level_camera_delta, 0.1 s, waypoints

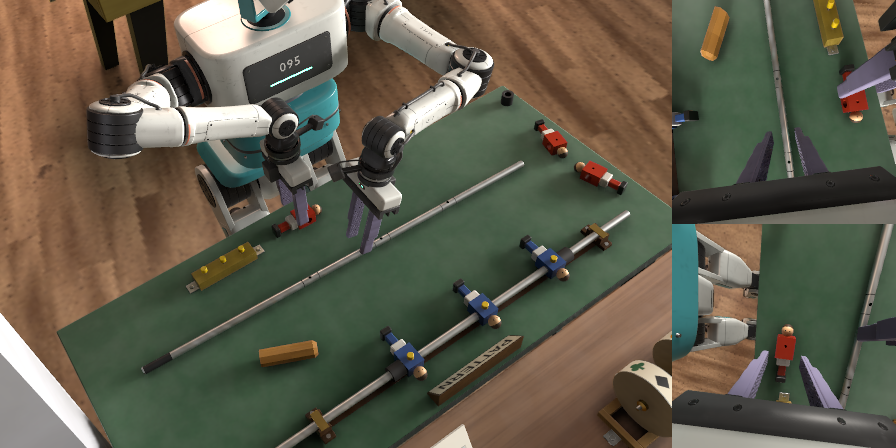R -164 1119 957, 0 100 0, 53 0 -85, 58. L -27 1118 866, -21 97 -13, -53 0 85, 40. Base. Camera 1172, -5 77 63, 100 7 0

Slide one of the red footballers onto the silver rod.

R499516501501500499500 L500516499500500500500 B500500500
